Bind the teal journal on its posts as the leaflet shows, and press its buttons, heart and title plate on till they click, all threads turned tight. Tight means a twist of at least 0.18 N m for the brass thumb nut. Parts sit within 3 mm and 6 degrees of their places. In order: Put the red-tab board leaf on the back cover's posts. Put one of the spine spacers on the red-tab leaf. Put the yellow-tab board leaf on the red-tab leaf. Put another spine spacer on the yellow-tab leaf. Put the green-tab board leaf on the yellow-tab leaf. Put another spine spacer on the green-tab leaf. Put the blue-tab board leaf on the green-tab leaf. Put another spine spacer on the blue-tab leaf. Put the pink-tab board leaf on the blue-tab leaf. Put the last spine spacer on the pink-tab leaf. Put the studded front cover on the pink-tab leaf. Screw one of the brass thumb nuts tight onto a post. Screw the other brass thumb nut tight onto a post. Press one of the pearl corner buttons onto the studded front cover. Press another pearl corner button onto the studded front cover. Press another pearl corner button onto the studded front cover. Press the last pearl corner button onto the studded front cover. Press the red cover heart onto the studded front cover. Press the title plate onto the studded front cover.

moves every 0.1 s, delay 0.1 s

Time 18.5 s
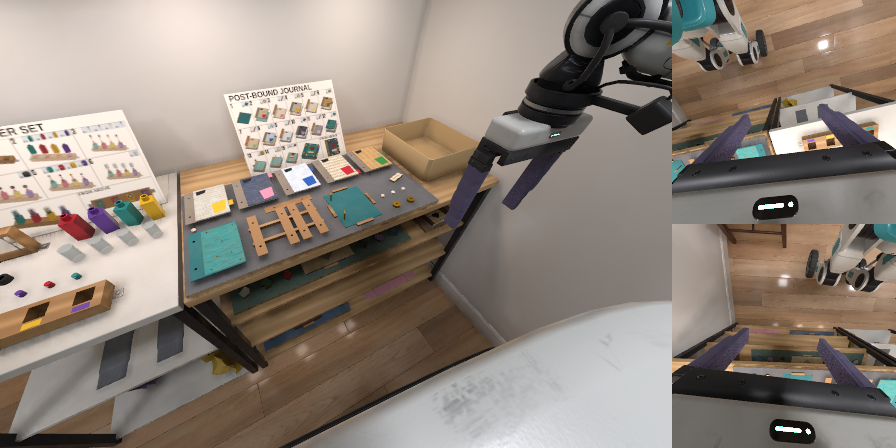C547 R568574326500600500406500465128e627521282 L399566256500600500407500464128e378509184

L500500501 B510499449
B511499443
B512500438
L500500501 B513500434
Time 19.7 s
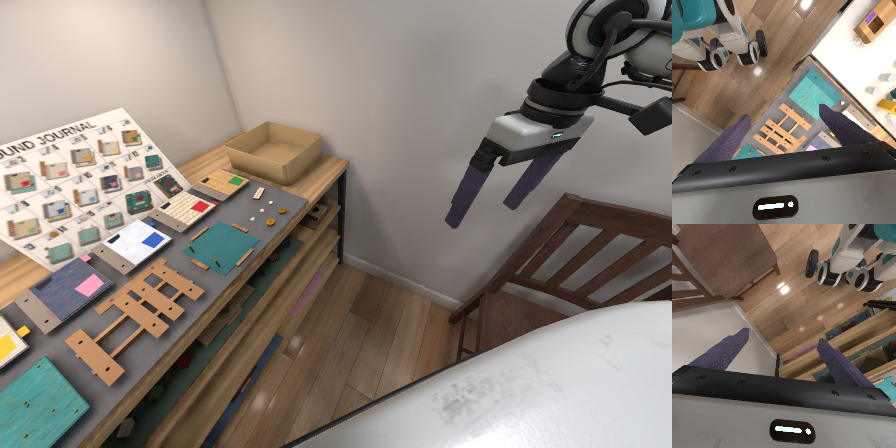C547 R568574326500600500406500465128e627522282 L399566256500600500407500464128e378508184

B516499418
B516499420
B515499422
B515499424
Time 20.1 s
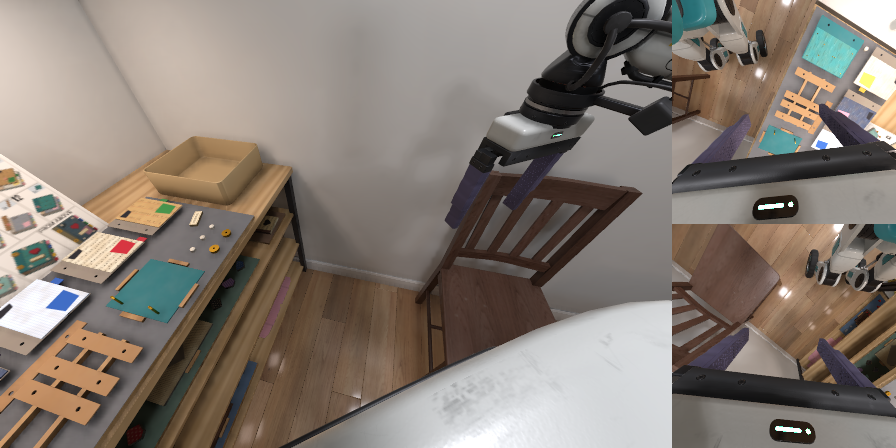C547 R568574326500600500406500465128e627522282 L399566256500600500407500464128e378508184

B514499426
B514499430
B513499434
L500500499 B512499439
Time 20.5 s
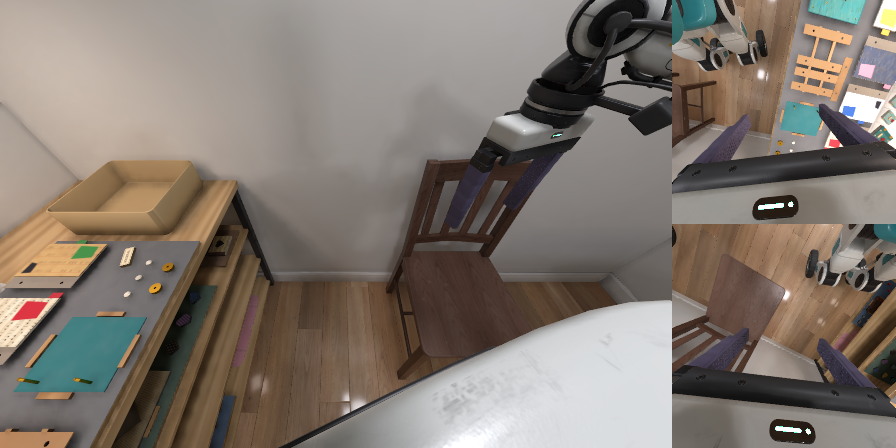C547 R568574326500600500406500465128e627522282 L399566256500600500407500464128e378508185

R500500500 B511499444
B510500449
B509500454
R499500500 B508500460
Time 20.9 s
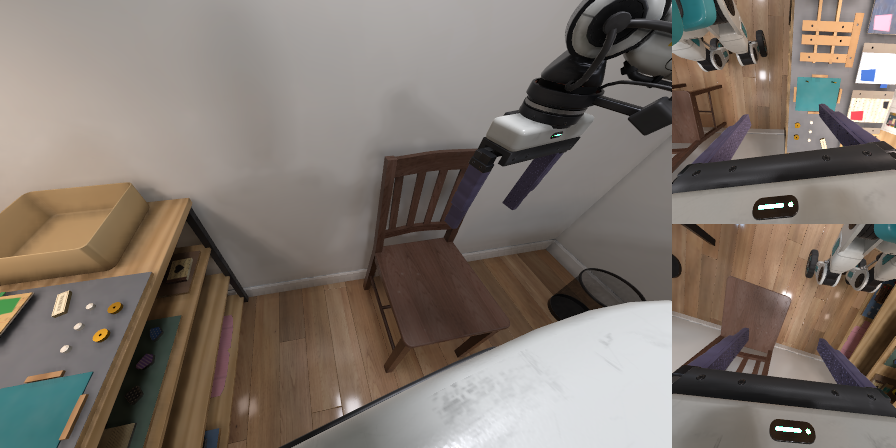C547 R568574326500600500406500465128e627521282 L399566256500600500407500464128e378508184

B506500466
B505500473
L499500499 B504500479
B503500486
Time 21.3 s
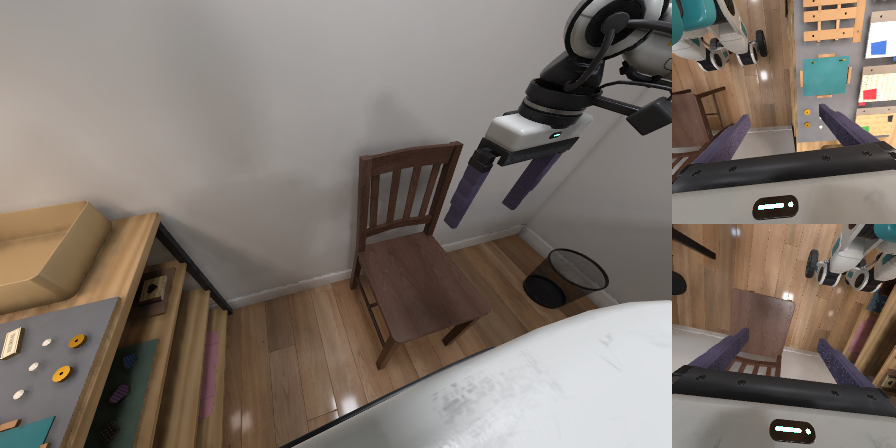C547 R568574326500600500406500465128e627521282 L399566256500600500407500464128e378508184

R499500501 B501500493
L500500499 B501500501
B502500508
B503500514
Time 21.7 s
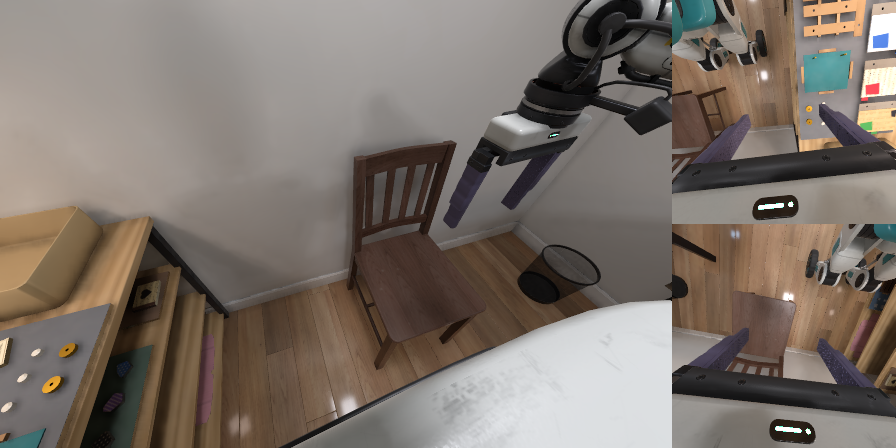C547 R568574326500600500406500465128e627520282 L399566255500600500407500464128e377509184

R500500500 B505500521
B507500528
R499500500 B509500535
R499500501 B510500541
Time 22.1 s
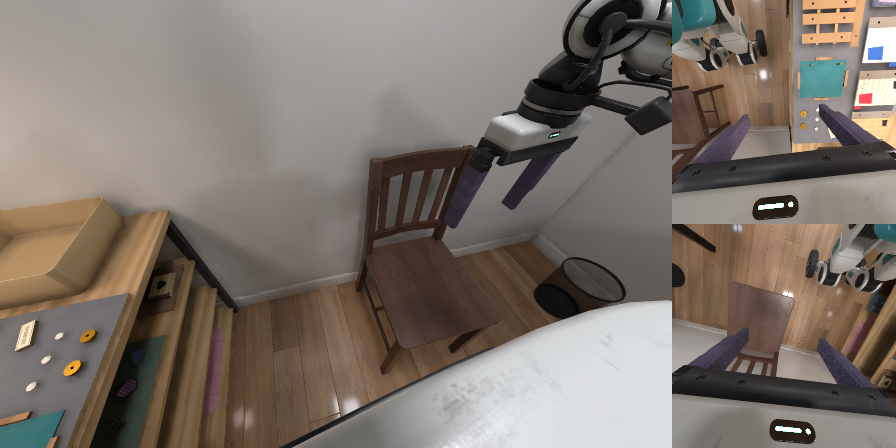C547 R568574326500600500406500465128e627520282 L399566255500600500407500464128e377509184

B511500547
L500500499 B512501553
R499500500 B513501559
B515501563
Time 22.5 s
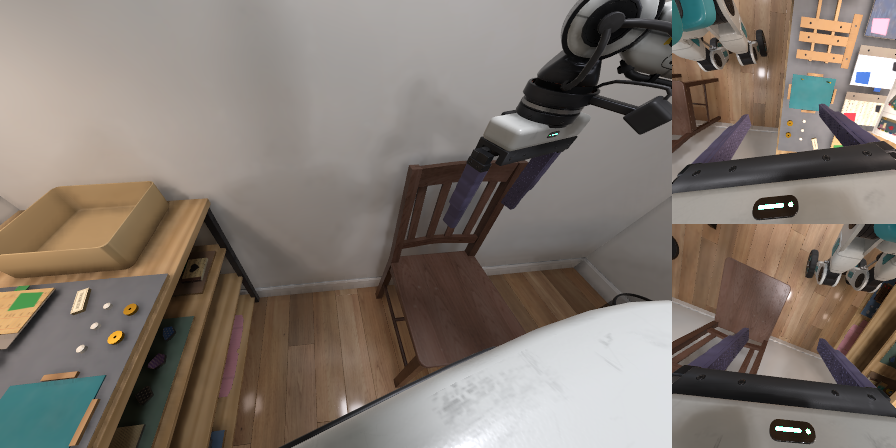C547 R568574326500600500406500465128e627520282 L399566255500600500407500464128e377509184

B516501567
B517501571
L499500499 B517501575
B518501578
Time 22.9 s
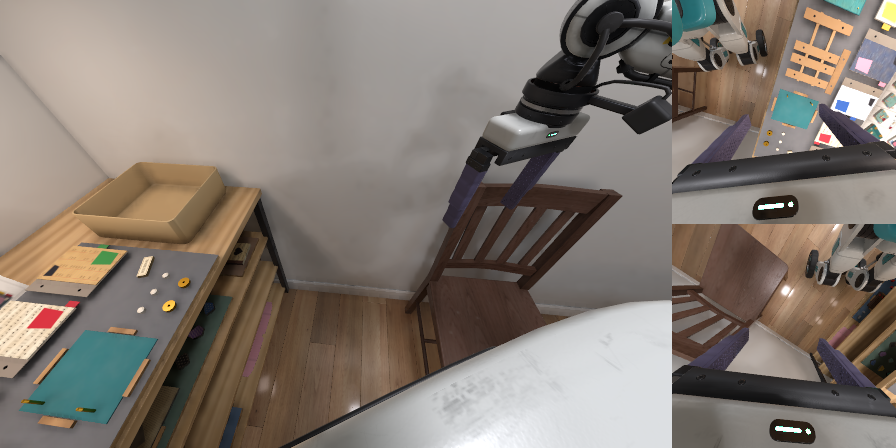C547 R567574326500600500406500465128e626520282 L399566255500600500407500464128e377510184

B519502579
B519502580
B519501582
B519501582
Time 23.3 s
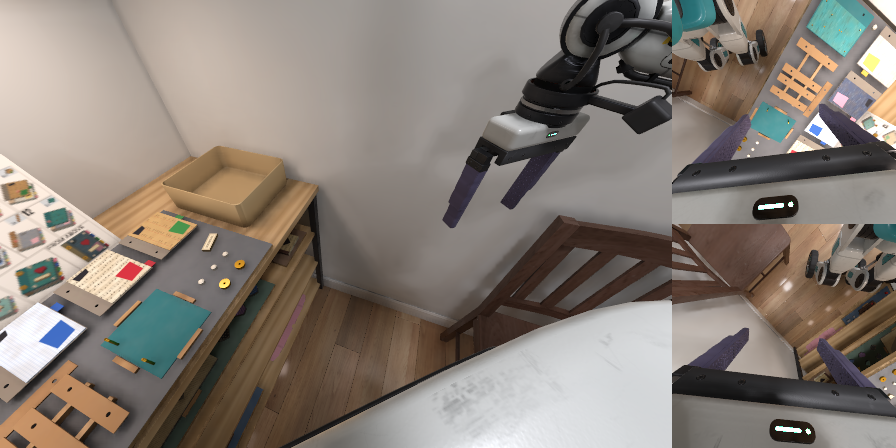C547 R567574326500600499406500465128e627520282 L399566255500600501407500464128e377510183

B519501582
B519502581
B518502579
B518501576
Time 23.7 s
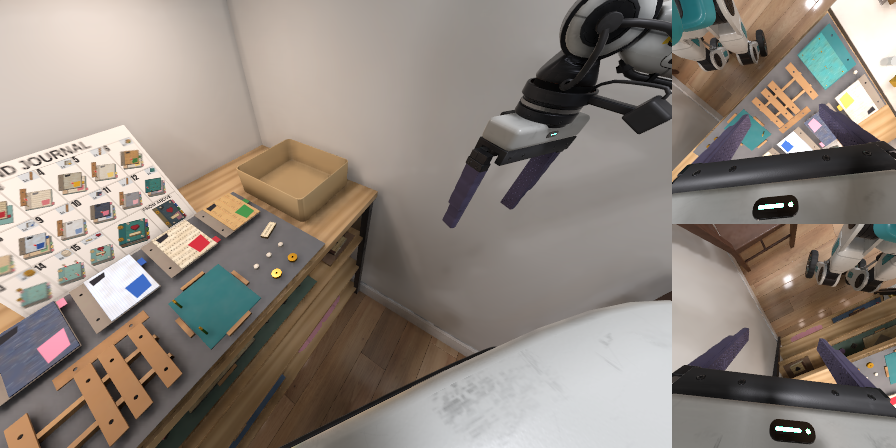C547 R567574326500600499406500465128e627519282 L399566255500600501407500464128e377510183

B517501574
B516501571
B516501567
L500500500 B515501562
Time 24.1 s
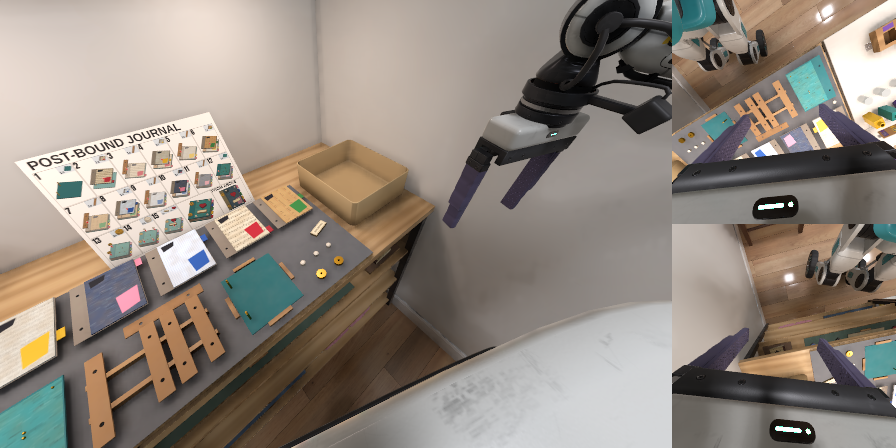C547 R567574326500600499406500465128e627519282 L399566255500600501407500464128e377510184

B513501557
B512500552
B511500547
B510500541
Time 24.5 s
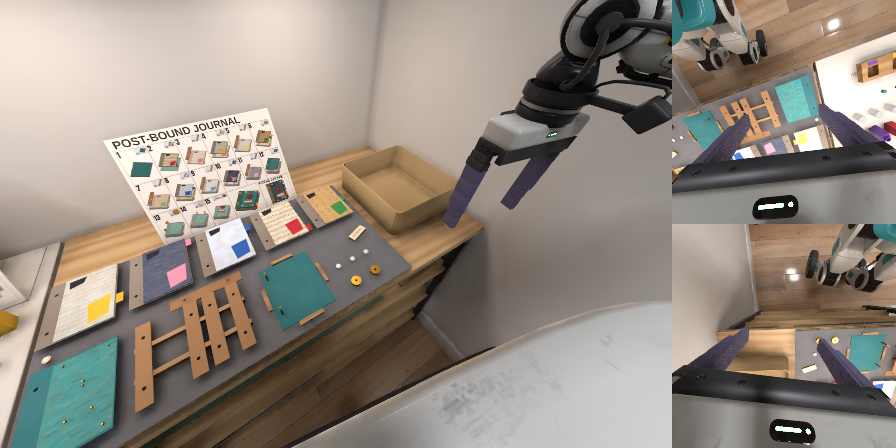C547 R567574326500600500406500465128e627520282 L399566255500600500407500464128e377510184

B508501534
L500500500 B506501527
R501500499 B504500520
B503500513
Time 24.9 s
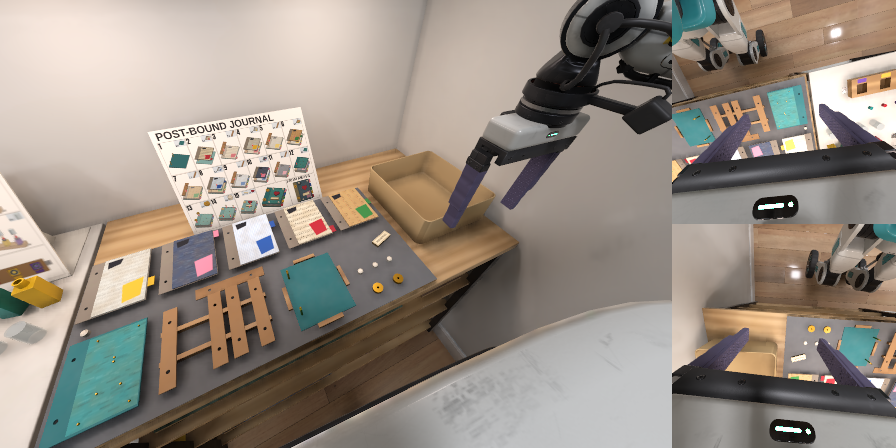C547 R568574326500600500406500465128e627520282 L399566255500600500407500464128e378509184

R502500500 L501500501 B502500506
hold
hold
hold
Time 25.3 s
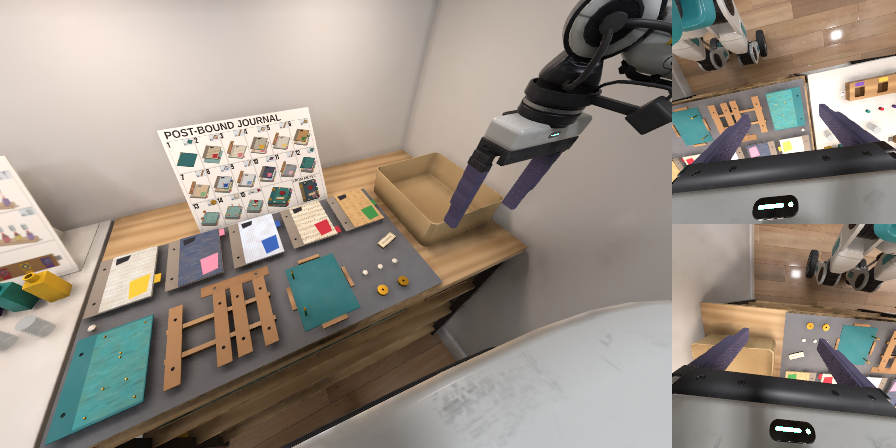C547 R568574326500600500406500465128e627520282 L399566255500600500407500464128e378509184

hold
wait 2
L499501500500499500500
L496503499501497499500
L494506498501496498500e498510494
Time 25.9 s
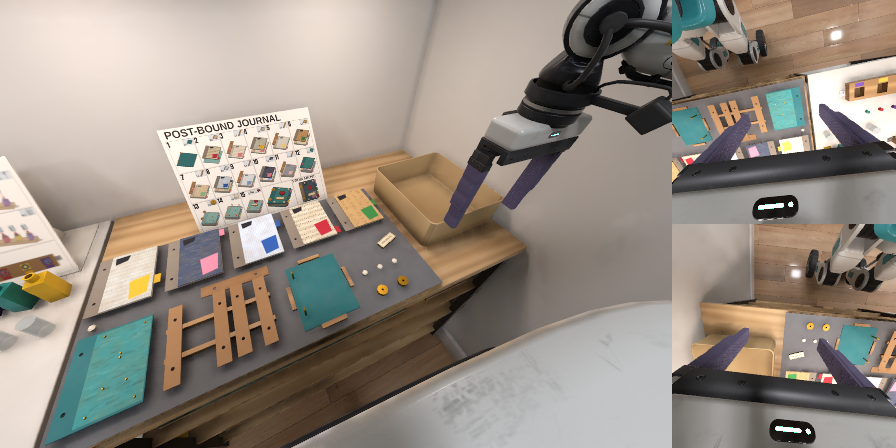C547 R568574326500600500406500465128e627521282 L398566255501600501407501462128e377511183

L493508498501495497500e499509493
L492510499502493497500e498514492
L492512499502492497500e496520493
L493515499501492496500e495524495
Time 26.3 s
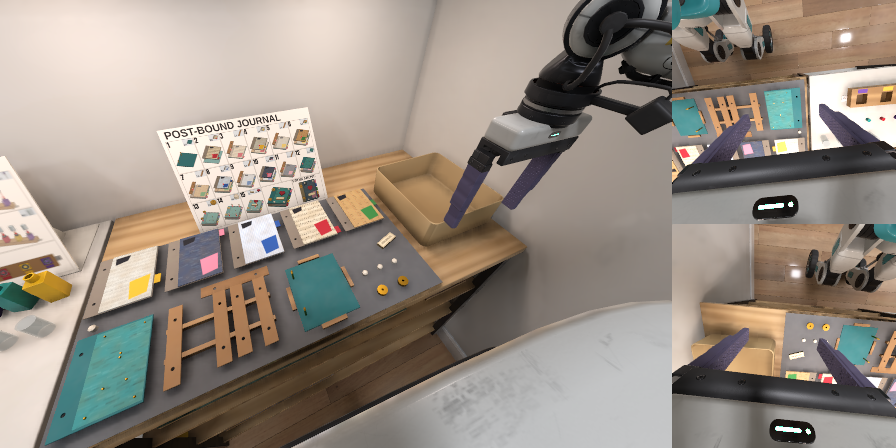C547 R568574326500600500406500465128e627521282 L395571255505600504412507453128e376518180

L495518501501493495500e496524495
L497521503501493495500e496526497
L500523506501494495500e495529501
L504524509501495495500e493531507
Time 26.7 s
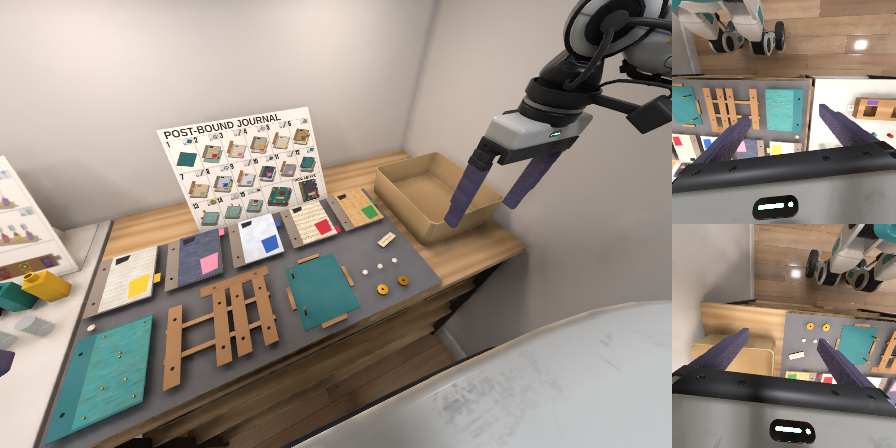C547 R568574326500600500406500465128e627520282 L393580256513599506418515444128e374529179

L508525512500496495500e495533510
L512525514500498495500e494530516
L515524517499500496500e495527521
L518521520499501498500e496526528
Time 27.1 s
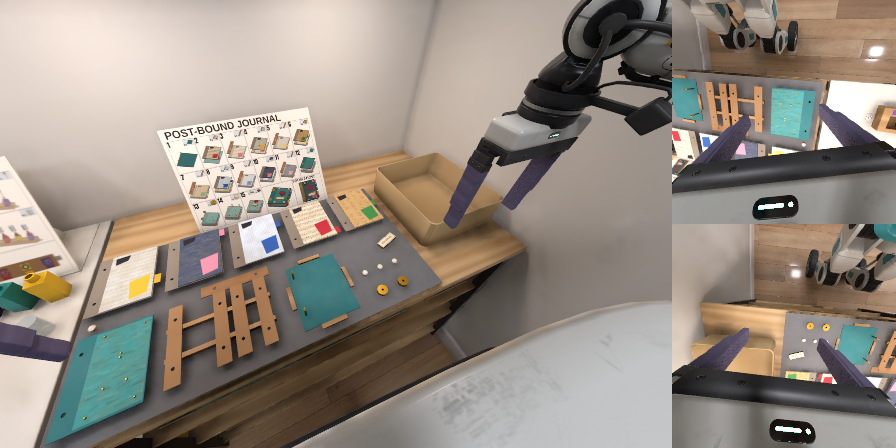C547 R568574326500600500406500465128e627521282 L398591263521598507421521442128e371543186

L520521521499502499500e497521528
L522519521499504500500e498516531
L522515521499505502500e499512533
L520513520499505504500e500508533
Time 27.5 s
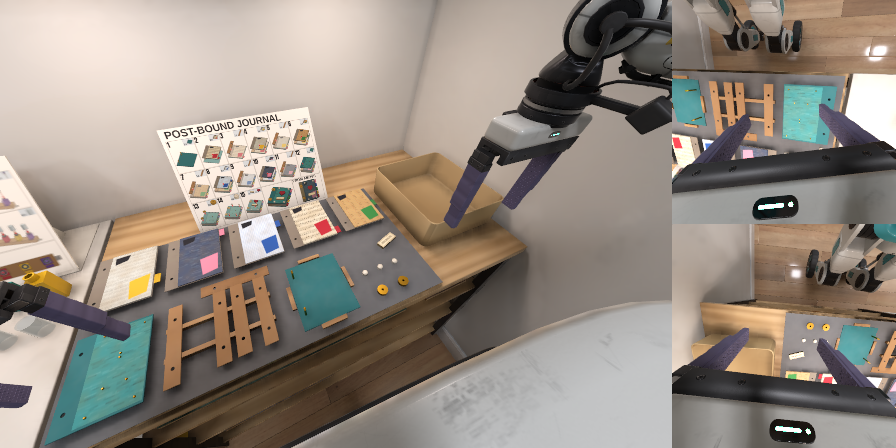C547 R568574326500600500406500465128e627520282 L408599272520598503418519445128e370552201

L518511519500506505500e501503532
L516509517500506506500e502498532
L514507515500505506500e503497529
L511505514500505506500e503496526
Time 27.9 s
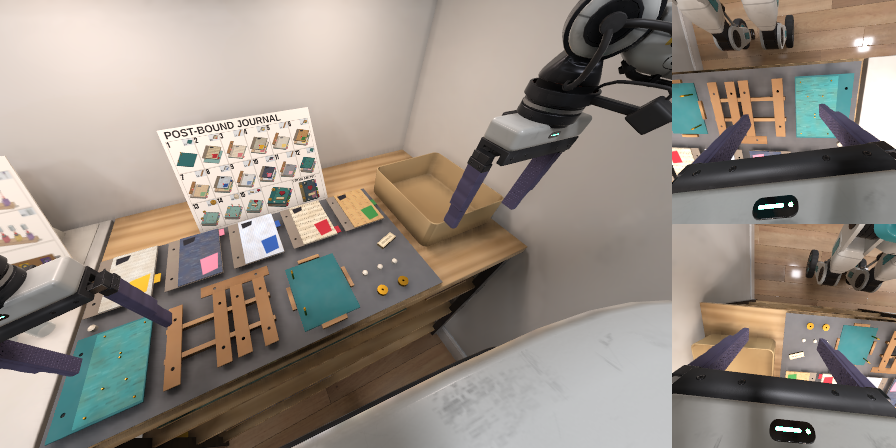C547 R568574326500600500406500465128e627520282 L415604280512599500413510453128e371552215

L509504512500505506500e503494523
L506502509500504506500e503493519
L504501507501503505500e503494514
L503501506501502504500e502496510
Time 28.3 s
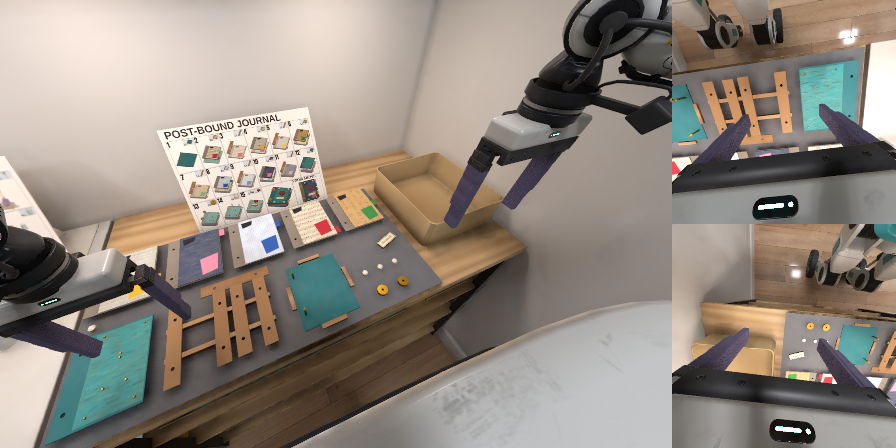C547 R568574326500600500406500465128e627520282 L418605284503600500409502458128e372549224

L502501504500501503500e500496506
L501501502500501501500
hold
hold
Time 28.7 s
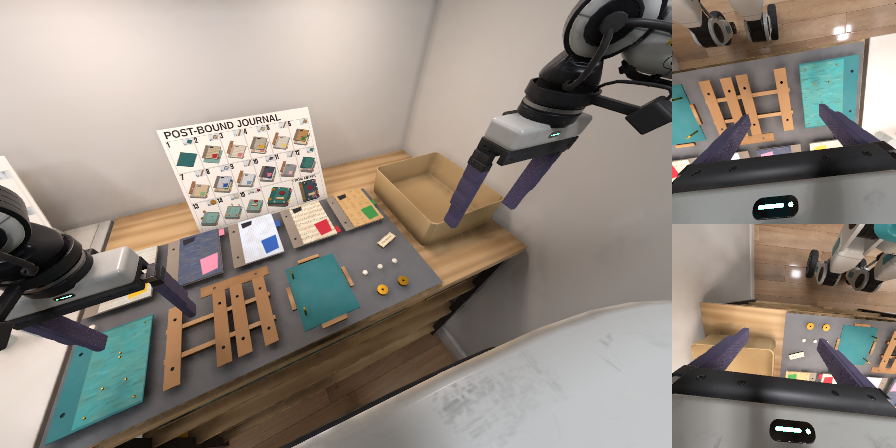C547 R568574326500600500406500465128e627520282 L418605285500600500409500460128e373548226

hold
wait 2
R501502501500501501500
R503504502499503502500
R504506502499505503500e503508497
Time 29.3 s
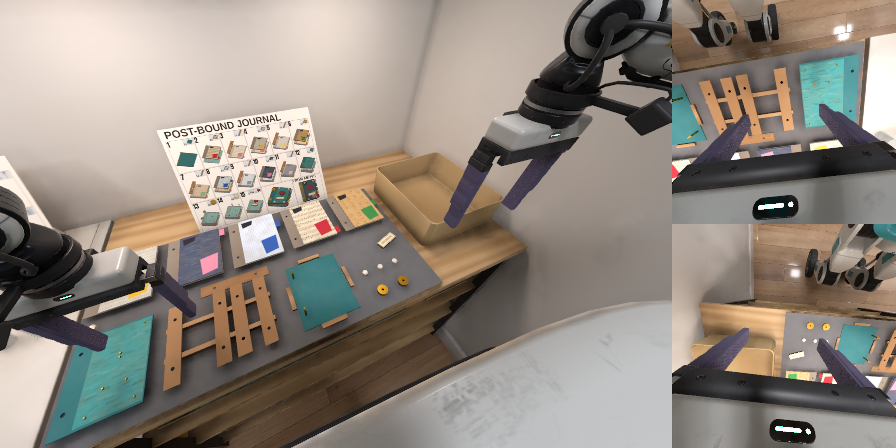C547 R569575327499600499406498467128e627522282 L418605285500600500409500460128e373548226

R504508503499506504500e505512495
R503510504499506505500e505517496
R502513504498507506500e504520497
R500516505497508507500e504524497
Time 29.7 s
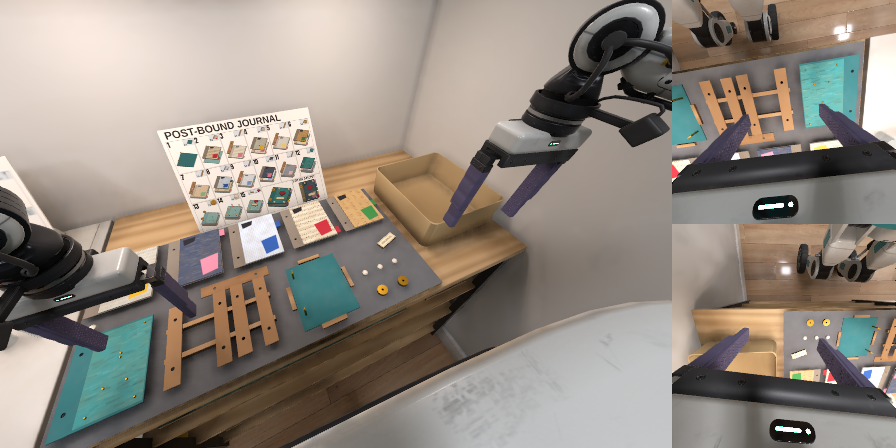C547 R570580328491600497403490476128e630529280 L418605285500600500409500460128e373548226

R497519506497508507500e502528500
R492521506496507508500e500529503 L500499500
R487523506495506508500e496531507
R481523506496505508500e492534510
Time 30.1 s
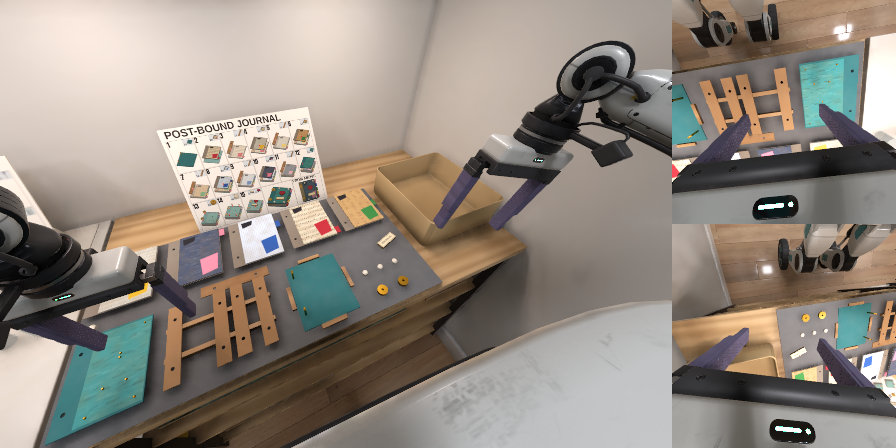C547 R567589331478597493403477488128e629543281 L418605285500600500409500460128e373548226

R474524506496503507500e489533513
R467524506495501507500e484532518
R461521507495499506500e480527523
R457520506496498505500e476523525
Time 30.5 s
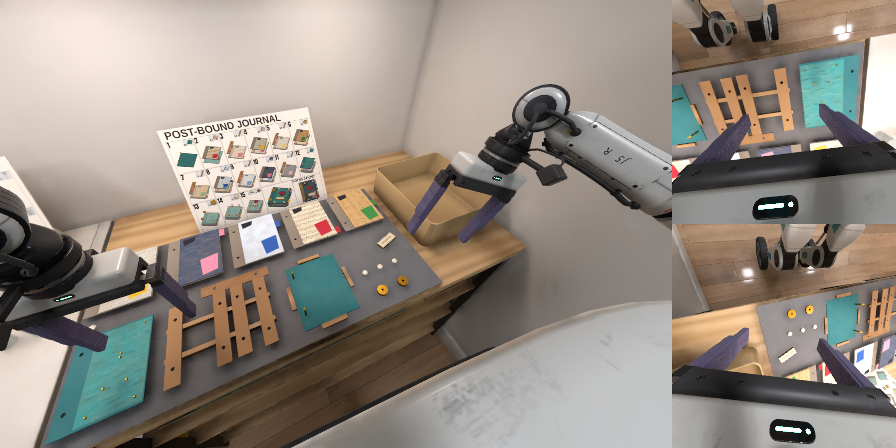C547 R555598333469594486406467492128e625554286 L418605285500600500409500460128e373548226

R453517504497496503500e473520527
R451513503498494501500e469514530
R451510503500493500500e467507530
R452508501501492498500e466502529
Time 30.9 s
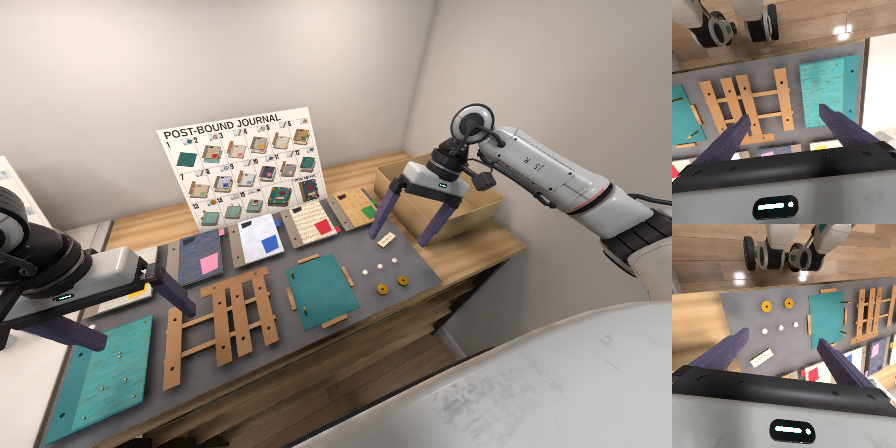C547 R531606335468592479408465486128e608564302 L418605285500600500409500460128e373548226

R455505501503491496500e465496529
R458502502505491495500e465491527
R463501502506492494500e466487524
R469500502506493493500e467484521
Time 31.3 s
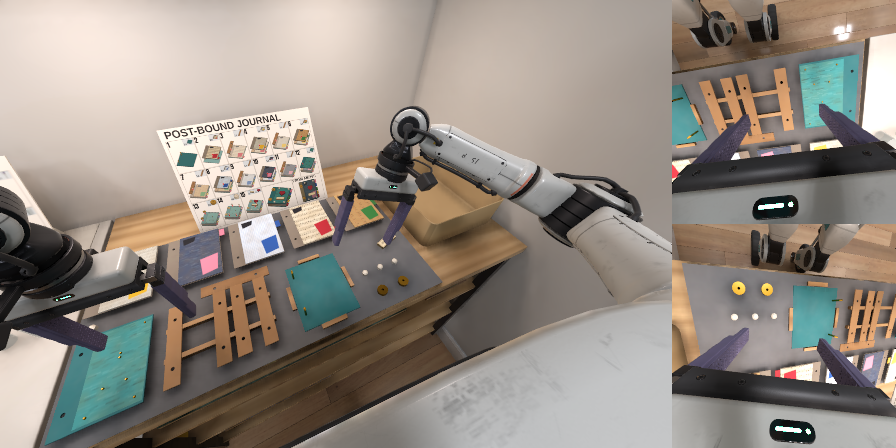C547 R512607335479596481408474471128e592560315 L418605285500600500409500460128e373548226

R474499504507493493500e470482518
R478498505508494493500e473481515
R482497505508495493500e475482512
R486496506508495494500e479482509
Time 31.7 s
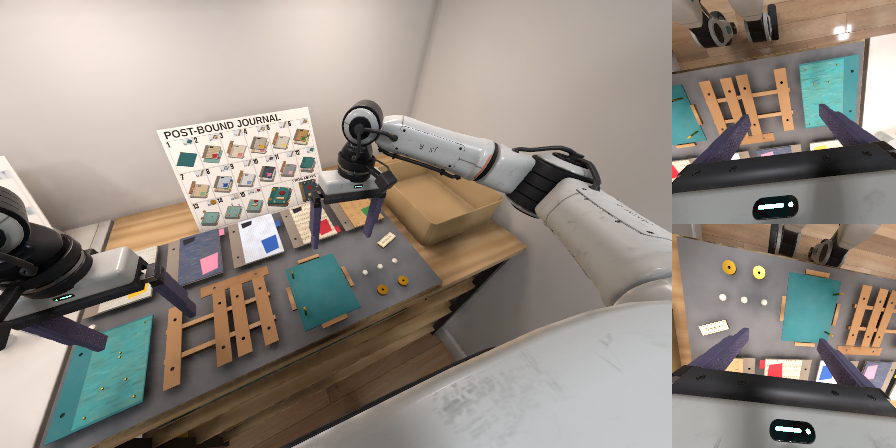C547 R502606337492599490409489460128e579552322 L418605285500600500409500460128e373548226

R490496506507496495500e482483507
R493497506506498495500e485486505
R495498504504499497500e490491503
R497498503502499498500
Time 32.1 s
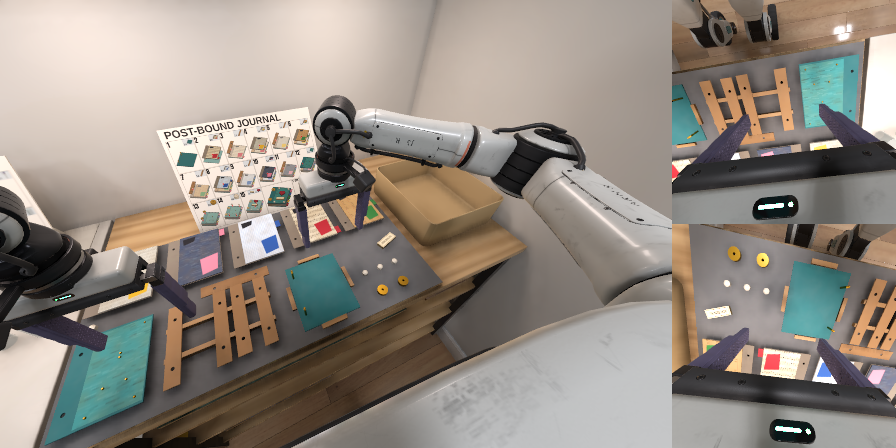C547 R499605340499600499410499456128e572546324 L418605285500600500409500460128e373548226

R499499501501499499500
hold
hold
R499501502500500500485 L500502500500500500460
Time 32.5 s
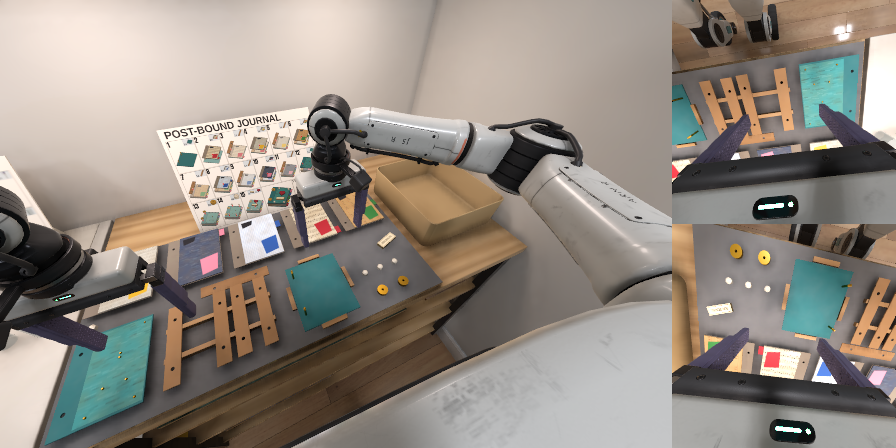C547 R499605340500600500411500455128e571545324 L418605285500600500409500460128e373548226

R495504509 L500514500500500500460
R490507518 L500526500500500500460
R485511527 L499528500
R481514534 L500524500
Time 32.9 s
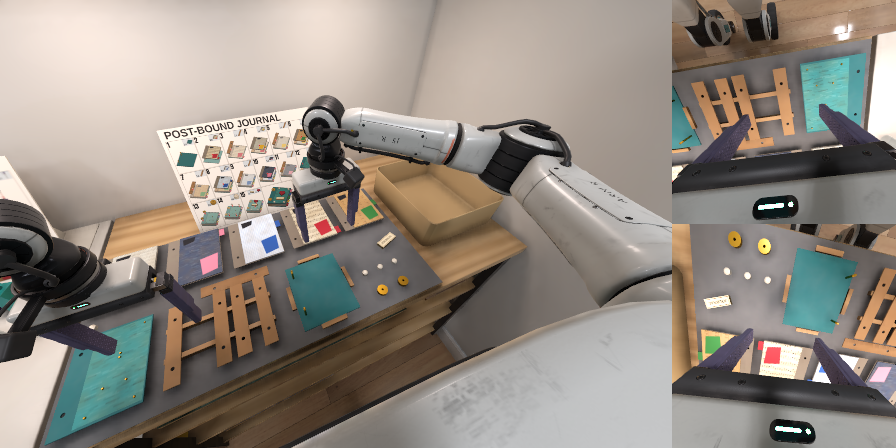C547 R494608348501600499411500455113e565546325 L418614285500600500408500460113e373551225

R480515537501500501500 L500514499501500500460
R479515537 L500505500501500500460
R480514536 L500500500500500500462
R481513534
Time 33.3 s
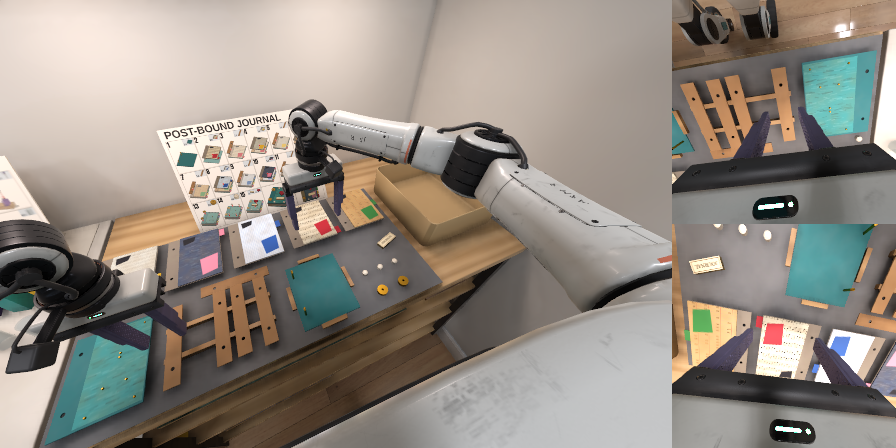C547 R485615363500600499411499455113e549547324 L418618285500600500408500460035e373553225

R485510527
R489506519
R494502511
hold
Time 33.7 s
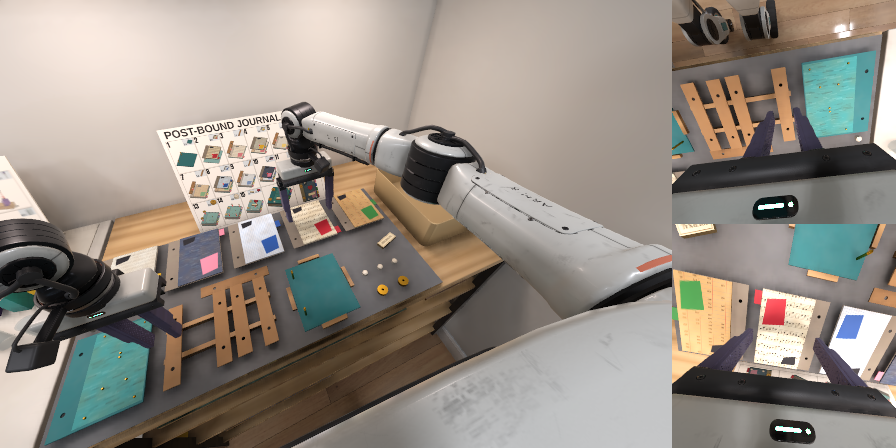C547 R481618372500600499411499455113e536547321 L418618285500600500408500460035e373553225

R500500501
hold
hold
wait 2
R502509500500503500500
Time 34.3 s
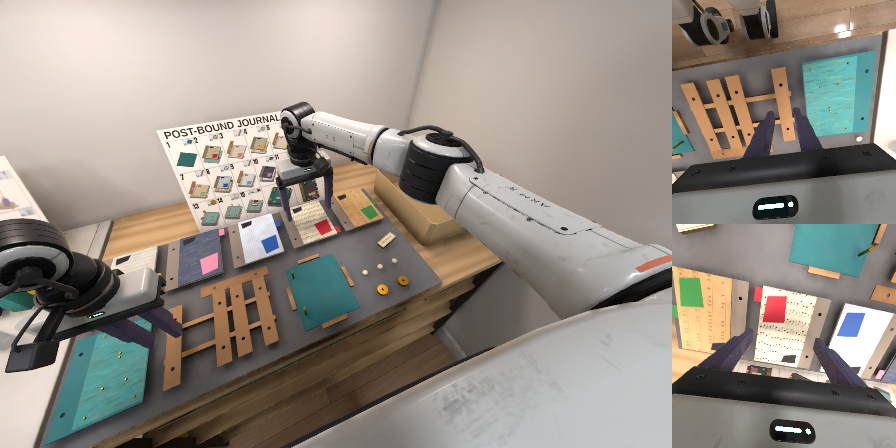C547 R481618372500600500411500455113e536547321 L418617285500600500408500460035e373553225

R504518499500506499500
R503520500
R501517500500501500500
R500510500
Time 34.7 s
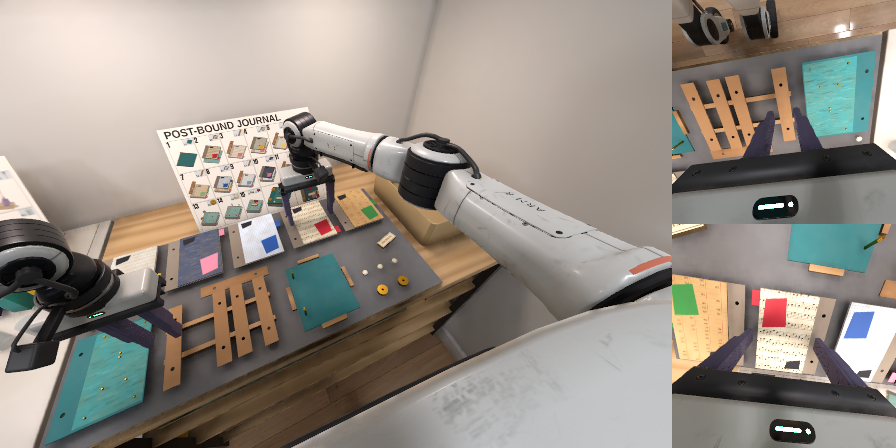C547 R482625372500600500408500460113e536551320 L418617285500600500408500460035e373553225

hold
hold
R500500500500500500479
hold
hold
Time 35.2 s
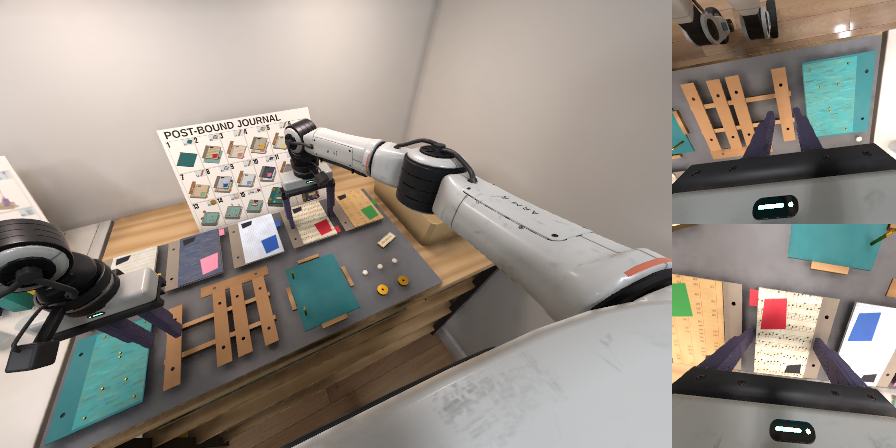C547 R482626372500600500408500460113e535551320 L418617285500600500408500460035e373553225

hold
hold
hold
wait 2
R501488499
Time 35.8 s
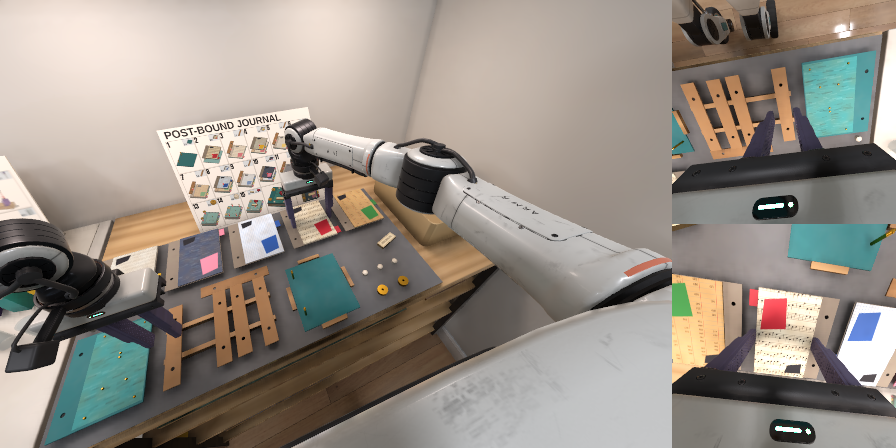C547 R482626372500600500408500460102e535551320 L418617285500600500408500460035e373553225

R502477497 L501500501
R505474488
R509480476
R515488465
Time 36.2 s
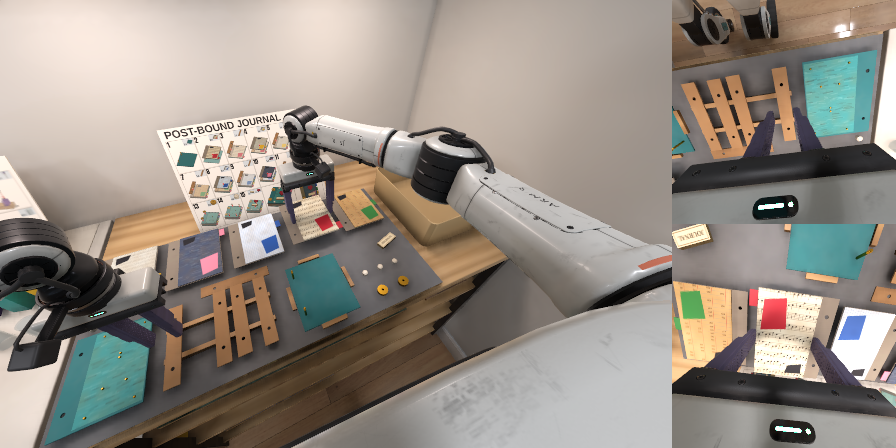C547 R484617367500600501408501460102e546547323 L419618285500600500408500460035e373553225

R518496458
R519500454
R519501454498500500500
R518502457
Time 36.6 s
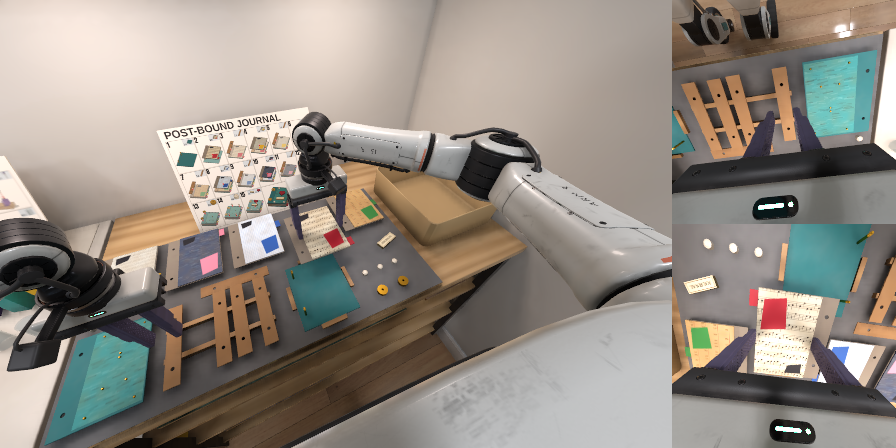C547 R492616348500600501408500460102e564549324 L419617285500600500408500460035e373553225

R516503463
R511505472
R507507482
R503505491
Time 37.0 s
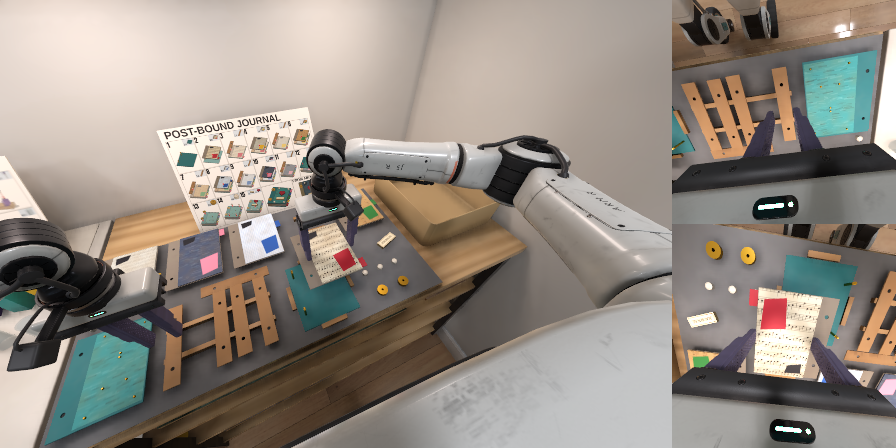C547 R497617335500600500408500460102e572551323 L418617285500600500408500460035e373553225

R501502497
hold
hold
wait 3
R498500490
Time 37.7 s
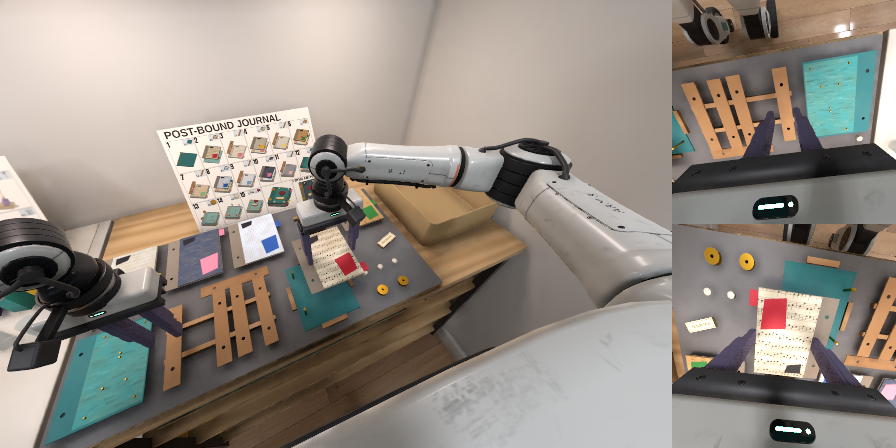C547 R498618334500600500408500460102e572551323 L419617285500600500408500460035e373553225

R495500480
R494500475
R494500474
R494500476
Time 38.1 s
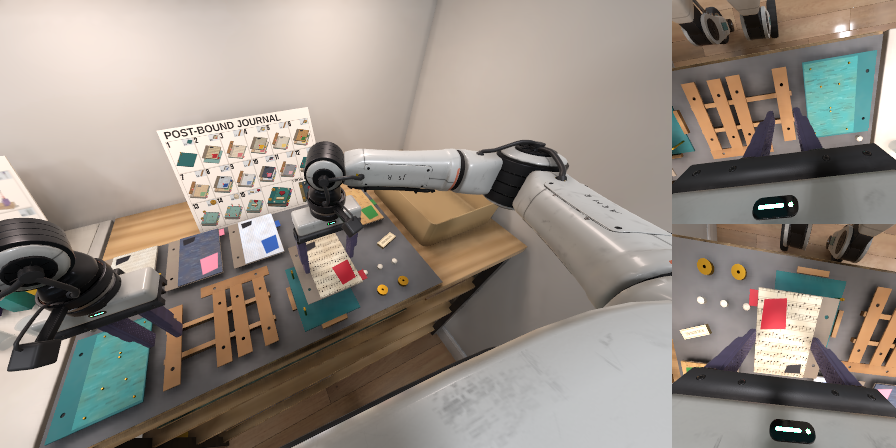C547 R496618326500600500408500460102e570552323 L419617285500600500408500460035e373553225

R495500480
R497500489
R499501497
R500504500
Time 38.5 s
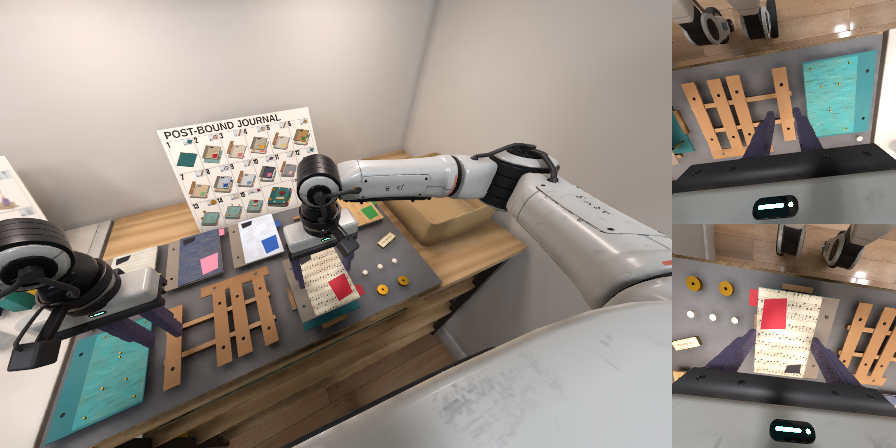C547 R494618319500600500408500460102e569553323 L419617285500600500408500460035e373553225

R500508500
R500510500
R500510500
R500506500
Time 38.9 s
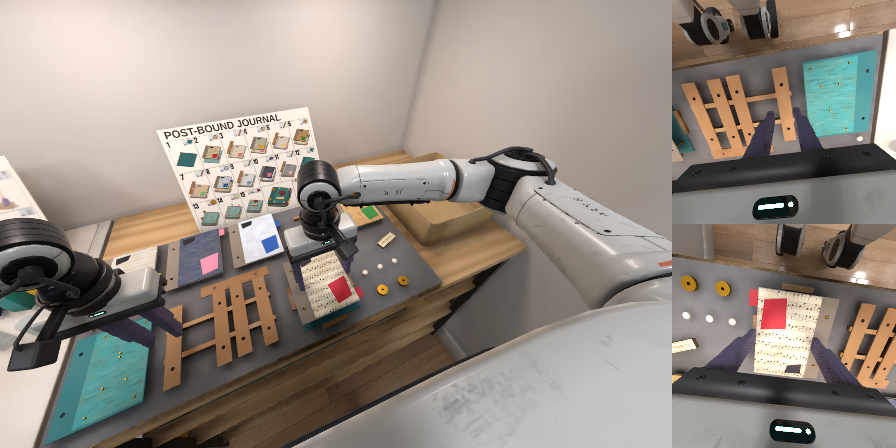C547 R494622319500600500408500460102e569555323 L419617285500600500408500460035e373553225

R500502500
hold
hold
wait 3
R500505500 L499506499500499500500
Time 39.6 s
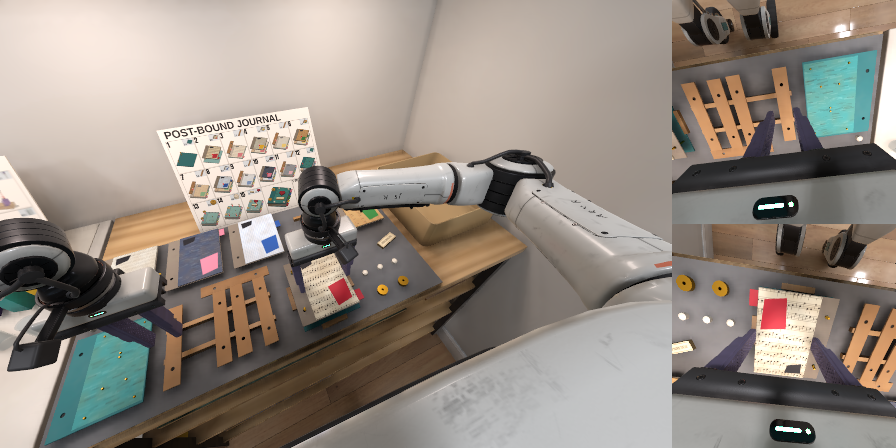C547 R494623319500600500408500460102e569555323 L419617285500600500408500460035e373553225

R500511500 L498513499
R500513500 L499515499
R500511500 L500514499
R500506500 L500513500
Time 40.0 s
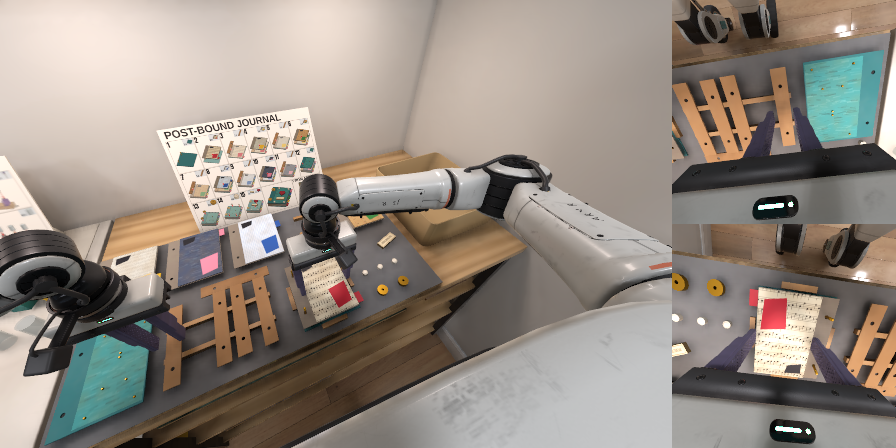C547 R494628319500600500408500460102e569557322 L418623285500600500409500459035e374555224

L500512500
L500507500
R500500500
hold
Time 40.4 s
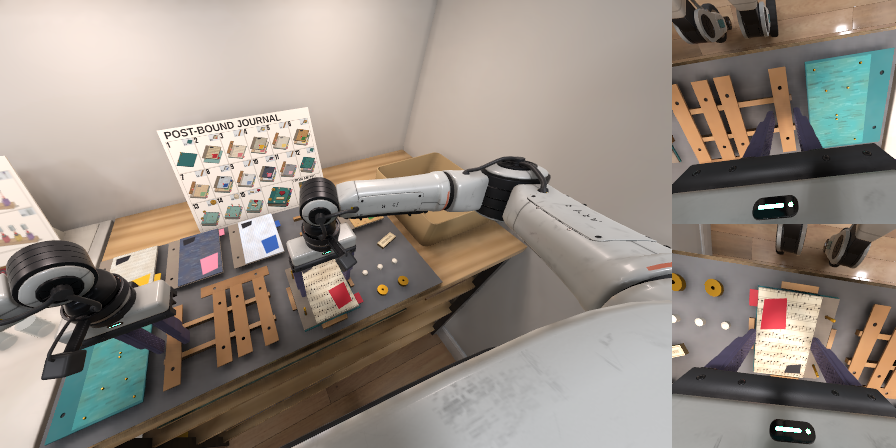C547 R494628319500600500408500460102e569557322 L418627285500600500409500459035e374556224

R500500500500500500511 L500500500500500501481
hold
hold
hold
hold
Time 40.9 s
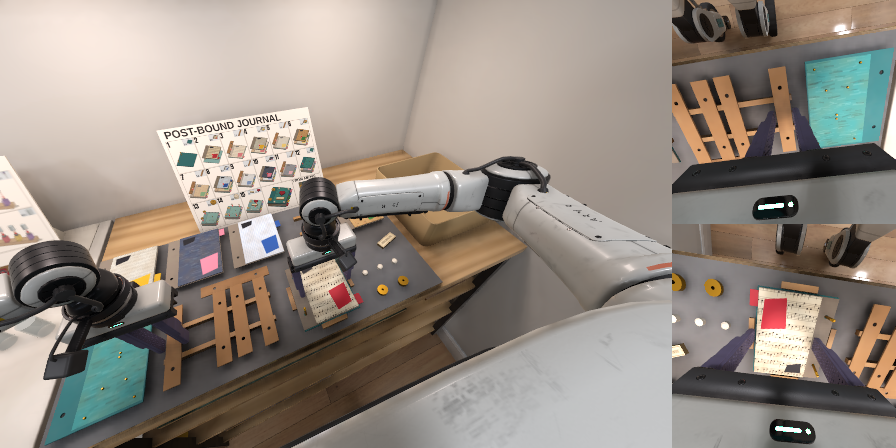C547 R494628319501600500408500460113e569557322 L418627285499600500409499459027e374556224

hold
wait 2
R500487501 L501489501
R501474504 L504478503
R506473515 L515476509
